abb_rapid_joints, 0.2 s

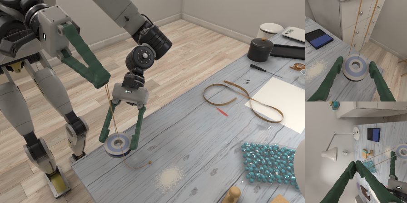R joints 83 1 -56 117 -11 -103 -30, 624 56 340, 87 17 -47, -46 -9 -88, 0. L joints 61 30 -30 108 -60 -26 -123, 613 77 109, 43 -69 -58, -85 -53 1, 75. Torso joints 388. Camera 961 -105 597, -56 50 -67, 67 74 0
T_ROB_R: MoveAbsJ [83.1,0.7,-55.7,117.0,-10.7,-102.8,-30.3], vmax, fine, tool0;
T_ROB_R: g_MoveTo 0.0;
T_ROB_L: MoveAbsJ [61.3,30.2,-30.4,108.0,-60.3,-25.6,-122.5], vmax, fine, tool0;
T_ROB_L: g_MoveTo 75.4;
Set_torso [388.0];

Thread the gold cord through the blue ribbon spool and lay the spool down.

T_ROB_R: g_MoveTo 0.1;
T_ROB_L: g_MoveTo 65.6;
